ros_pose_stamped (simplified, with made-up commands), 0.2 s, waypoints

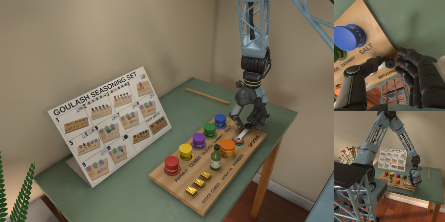R 514 -245 60, -4 -1 -100, -52 -85 2, 37, tips 0 -30 175, 30 28 178, 0 30 178, -30 29 178. Camera 166 518 686, 60 -55 -58, -70 -72 -5
pose: {position: {x: 0.5140, y: -0.2454, z: 0.0597}, orientation: {x: 0.963, y: -0.270, z: -0.017, w: 0.008}}
gripper: {position: 0.0370}
thumb: {thumb_x: 0.0000, thumb_y: -0.0300, thumb_z: 0.1755}
index: {index_x: 0.0303, index_y: 0.0282, index_z: 0.1776}
middle: {middle_x: 0.0000, middle_y: 0.0303, middle_z: 0.1779}
ring: {ring_x: -0.0303, ring_y: 0.0285, ring_z: 0.1781}

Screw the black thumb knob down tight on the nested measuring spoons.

pose: {position: {x: 0.5143, y: -0.2424, z: 0.0596}, orientation: {x: 0.992, y: -0.121, z: -0.016, w: 0.010}}
gripper: {position: 0.0351}
thumb: {thumb_x: 0.0000, thumb_y: -0.0298, thumb_z: 0.1755}
index: {index_x: 0.0303, index_y: 0.0284, index_z: 0.1775}
middle: {middle_x: 0.0000, middle_y: 0.0282, middle_z: 0.1779}
ring: {ring_x: -0.0303, ring_y: 0.0283, ring_z: 0.1777}
